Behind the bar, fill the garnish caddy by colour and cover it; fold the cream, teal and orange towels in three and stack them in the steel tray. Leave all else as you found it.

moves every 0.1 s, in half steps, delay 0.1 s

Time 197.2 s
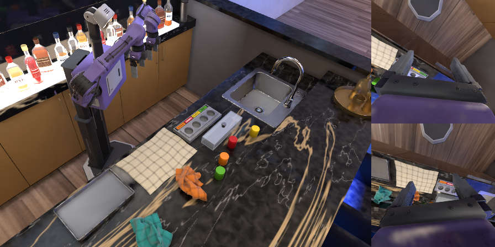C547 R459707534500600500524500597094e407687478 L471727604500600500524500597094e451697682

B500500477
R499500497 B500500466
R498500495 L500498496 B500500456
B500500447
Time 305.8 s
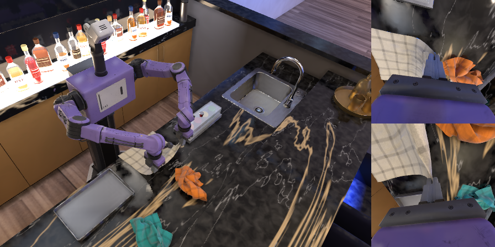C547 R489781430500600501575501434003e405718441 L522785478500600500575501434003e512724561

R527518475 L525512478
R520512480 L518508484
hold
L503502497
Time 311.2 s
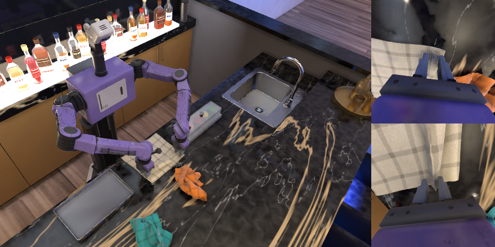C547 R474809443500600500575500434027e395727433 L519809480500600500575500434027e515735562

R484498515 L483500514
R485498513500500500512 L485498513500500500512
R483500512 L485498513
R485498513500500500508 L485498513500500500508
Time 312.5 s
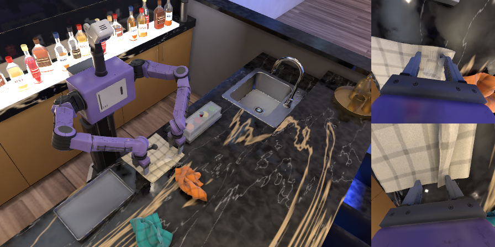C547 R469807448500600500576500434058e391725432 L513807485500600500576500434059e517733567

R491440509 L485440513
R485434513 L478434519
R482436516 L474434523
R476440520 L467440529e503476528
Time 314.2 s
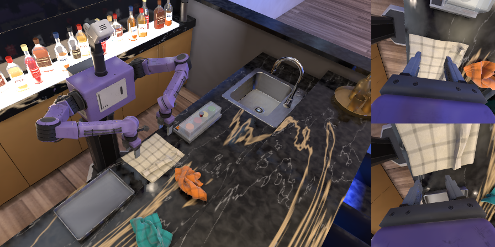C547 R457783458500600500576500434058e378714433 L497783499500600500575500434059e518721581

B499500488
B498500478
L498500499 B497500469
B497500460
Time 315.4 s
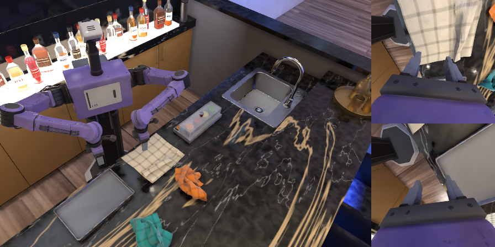C547 R412783445500600500545500411058e333714450 L465783469500600500545500411059e516721540

B492501411
B492501409
B492501409
B492501410
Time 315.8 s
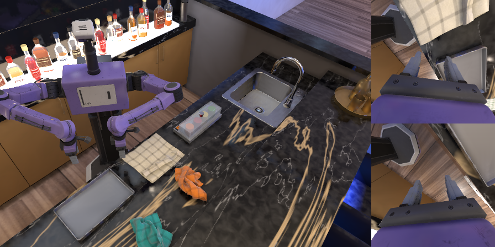C547 R382783447500600500522500402058e307714471 L439783457500600500522500402059e506721513

B492501412
B492501414
B493501418
B493501423
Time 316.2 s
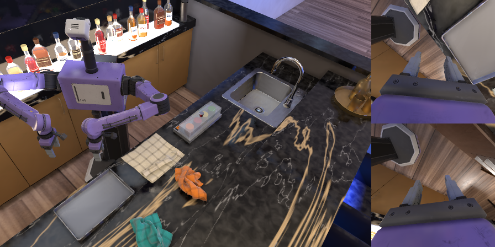C547 R351783457500600500495500400058e283714504 L409783452500600500495500400059e486721485

B494500428
B494500434
R503500499 B495500441
B495500448
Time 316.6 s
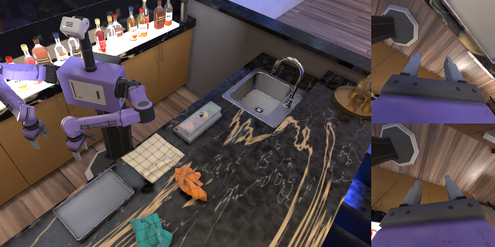C547 R332783469500600500477500403058e274714528 L387783453500600500477500403059e469721471

B496500456
L503500499 B497500465
R503500499 B498500474
B499500483
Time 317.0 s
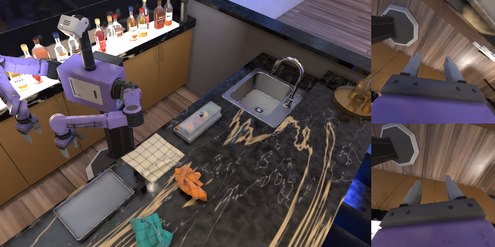C547 R322783477500600500467500406058e270714541 L376783455500600500467500406059e459721465

R503500497 L504500500
B506500498
B517500500
B531500500
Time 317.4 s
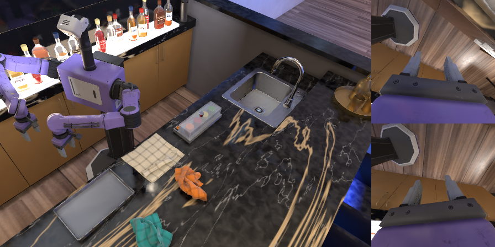C547 R321782476500600499465499406058e269714541 L374782454500600500465499406059e457721462

B543500500
B554500499
B563500499
B568500499
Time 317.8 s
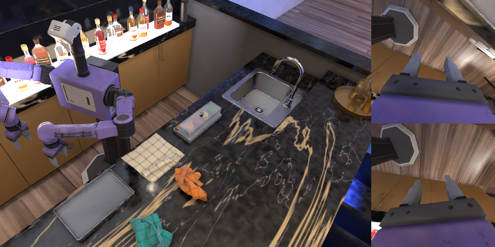C547 R313783457500600500465500406058e262714522 L366783435500600500465500406059e450721443

B570500499
B568500499
B565500499
B558500499
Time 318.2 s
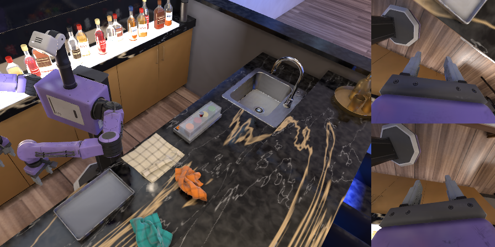C547 R305783434500600500465500406058e255714503 L358783412500600500465500406059e442721424

L501498503 B549500499
B536500499
B523500499
B510500500
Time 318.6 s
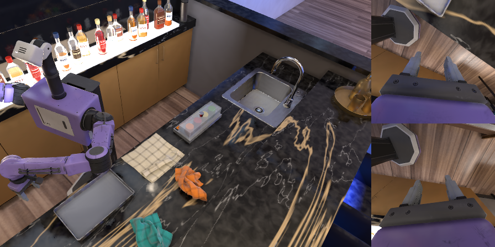C547 R297783416500600500465500406058e247714483 L350783393500600501465501406059e434721403

B502500505
B498500513
B497500523
B497500532
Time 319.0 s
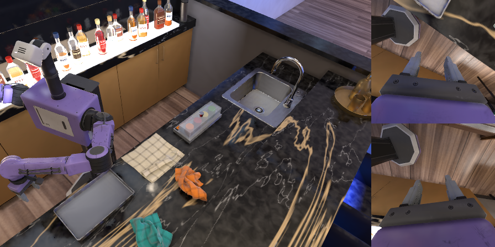C547 R299783416500600500466500406058e247714481 L353783394500600500466500406059e435721403

L503502497 B497500541
R503500499 B497500549
B496500556
R504498502 B495500563
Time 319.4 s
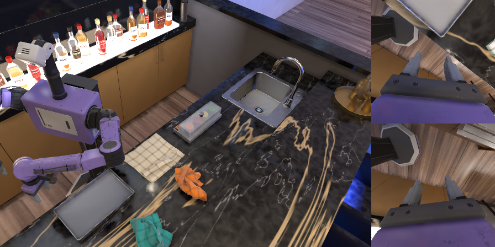C547 R313783408500600500480500402058e253714465 L369783394500600500480500402059e450721415

L502498501500498500500 B494500569
B494500575
R503500499 B494500580
L502500501 B494500584
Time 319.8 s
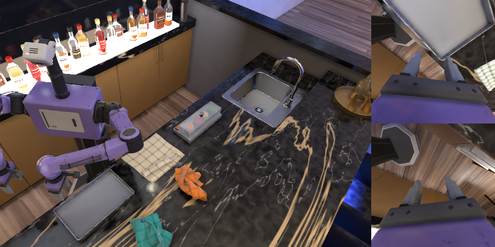C547 R332783402500600500497500400058e261714450 L390783398500600500498500400059e463721430

L502500501 B493500587
B493499589
B493499591
B493499592
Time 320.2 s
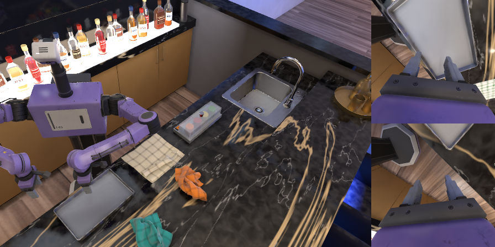C547 R363783399500600500524500403058e284714424 L419783411500600500525500403059e483721465

B493499591
B493499589
B493500586
B493500583
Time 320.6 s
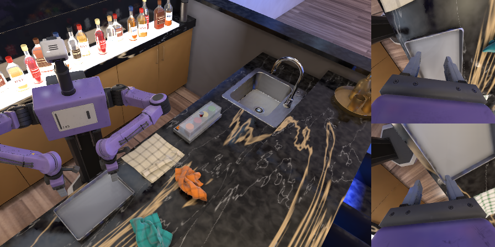C547 R391783404500600500547500412058e308714409 L443783429500600500548500412059e491721497

B494500579
B494500574
B495500567
R498500499 B495500560
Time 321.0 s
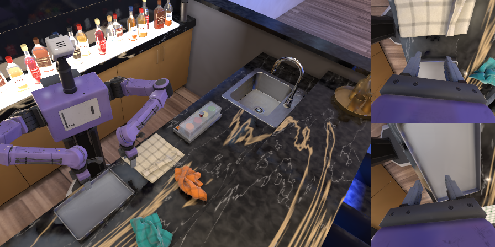C547 R410783412500600500562500422058e325714402 L457783446500600500563500422059e492721519

B496500553
B496500546
L498500499 B497500538
R498500499 L499500497 B498500529
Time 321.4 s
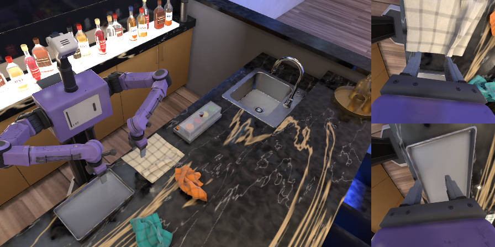C547 R425783421500600500574500433058e345714398 L466783462500600500574500433059e489721543

B499500519
B499500510
R497500497 L497500497500502500500
hold
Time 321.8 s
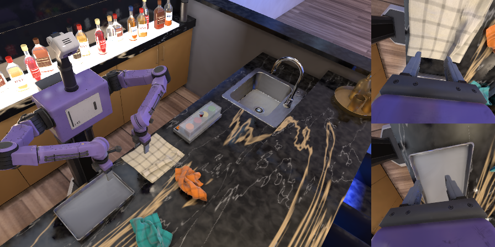C547 R428783423500600500576500435058e350714397 L468783466500600500577500436059e487721547

hold
hold
hold
hold
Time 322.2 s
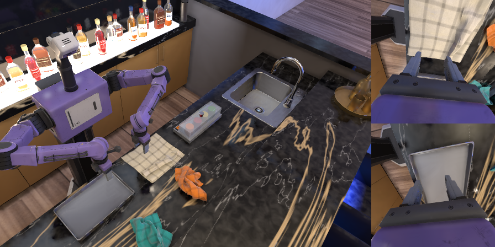C547 R428783423500600500576500435058e349714397 L467783465500600500576500435059e487721547

hold
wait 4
R511500509 L510500511
R523500522500500500497 L525500522500500500497
R543502537 L542502539
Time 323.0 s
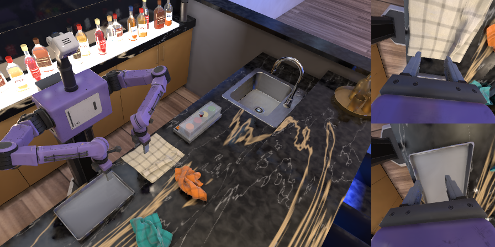C547 R429783424500600500576500435058e349714397 L468783466500600500576500435058e487721547

R555502549 L556504552
R563506555 L561506559
R564508558500502500500 L565508560
R562512557 L564512558
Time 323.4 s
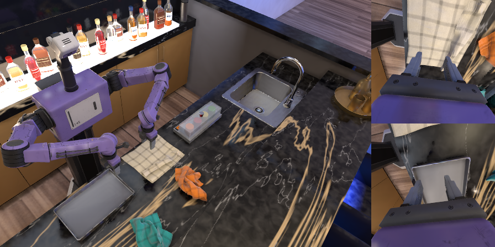C547 R439784433500600500576500435055e363713401 L478784476500600500576500435056e488723559

R561516554500502500496 L562514557501502498496
R561518554 L562518557
R562522552 L562520557
R562526552 L563526555
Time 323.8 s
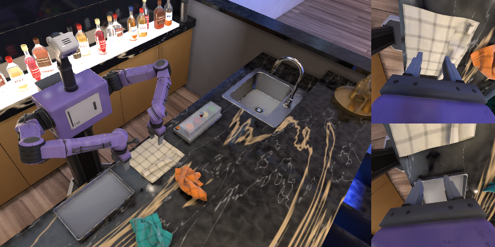C547 R449787442499600500575500434051e375715407 L488787485500600500576500435052e488725569

R561532550501500498497 L559532553502500501497
R556540545 L555542547
R550552540 L551552543
R541564532 L542562534
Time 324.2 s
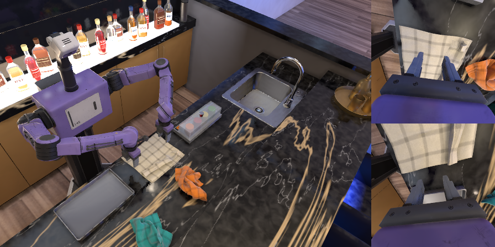C547 R459793450500600500575500434048e386719413 L498793494500600500576500434049e487729576

R530572525 L531572527
R518574515 L519574515
R508570506 L507570508
R502558501 L502556501
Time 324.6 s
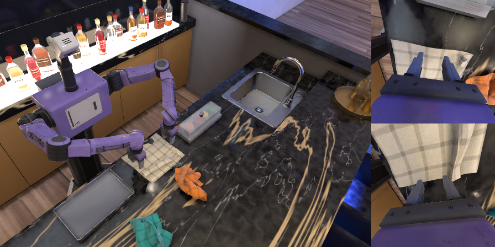C547 R463805453500600500575500434048e392726416 L502805497499600500575501434049e487733578

R498542499 L498540499
R498524499 L498524499
hold
hold
